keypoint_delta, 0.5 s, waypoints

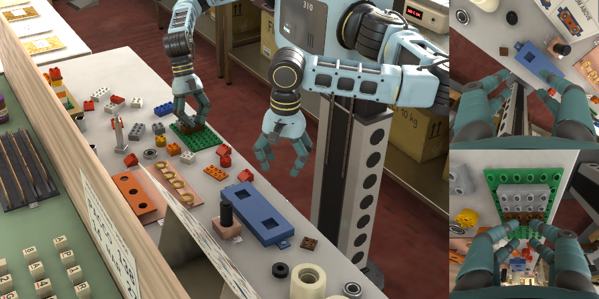R -102 852 1376, 18 92 -35, 88 1 48, 14, tips 18 -15 130, 19 15 130, -19 16 131, -19 -15 131. L 108 705 964, 0 100 0, -94 0 35, 44, tips 19 30 131, 19 -30 131, -19 -30 131, -19 30 131. Base. Camera 899, -1 57 82, 100 2 0

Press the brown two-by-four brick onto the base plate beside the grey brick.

R498499500500499498508498503t501498501i500501502m500500500r500500500 L498500500500501499500500499t500500500i500500500m500500500r500500500 B500500500
